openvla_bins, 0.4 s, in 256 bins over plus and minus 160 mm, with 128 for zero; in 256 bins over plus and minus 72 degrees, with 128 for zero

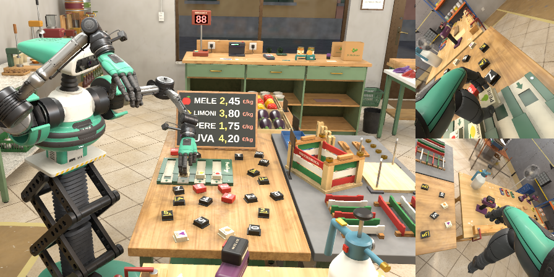R -246 -118 1209, -2 94 35, 82 22 -54, 96, tips 15 -12 123, 21 106 124, 4 106 125, -13 107 122, -28 104 102. L -100 134 1701, 0 97 23, 3 -23 97, 35, tips 15 -23 124, 24 -72 125, 6 -73 125, -10 -42 56, -22 -41 51. Base. Camera 775, 2 -94 -35

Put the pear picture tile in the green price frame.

128 128 128 128 128 128 255 128 128 128 128 128 128 128 128 128 128 128 128 128 128 128 128 137 133 129 130 124 54 128 128 128 128 128 128 128 128 128 128 128 128 128 128 128 128 128 128
